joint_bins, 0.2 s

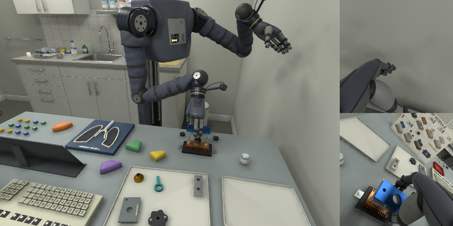R joints -4 -1 -26 119 -42 -106 69, 395 -170 105, 1 0 -100, 52 -86 0, 51, tips 15 15 124, 24 81 125, 6 81 125, -10 42 56, -22 42 51. L joints 51 38 -36 134 24 -113 125, 531 183 420, 60 -45 -66, -50 -86 13, 96, tips 15 12 123, 21 -106 124, 4 -106 125, -13 -107 122, -28 -104 102. Torso joints 854. Base. Camera 758 -741 535, -60 65 -46, 73 68 0

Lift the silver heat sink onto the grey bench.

129 127 108 130 121 114 139 96 128 128 128 128 128 128 128 128 128 128 128 128 128 128 128 128 129 129 129 129 128 128 255 128 128 128 128 128 128 128 128 128 128 128 128 128 128 128 128 128 128 128
